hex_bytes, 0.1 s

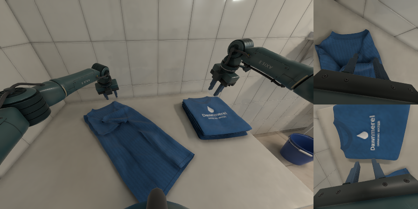R 288 277 501, -8 97 24, 30 25 -92, 34. L -282 373 598, -9 91 40, 92 -8 40, 44. Base. Head 0 36. Camera 1302, 0 59 81, 100 0 0

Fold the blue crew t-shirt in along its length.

800800800800800800AFC7F87F683A7F980A81C98C800800800800800
